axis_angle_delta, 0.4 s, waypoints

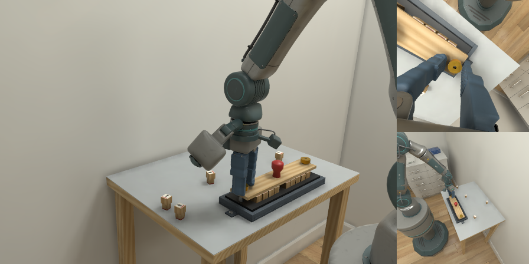R 423 -25 64, 0 1 -100, -19 98 0, 35. Camera -35 643 494, 63 -70 -34, -74 -67 2

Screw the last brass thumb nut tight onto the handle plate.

position: -1.1 -0.9 0.0; rotation: 0.00 0.01 1.00 52.4
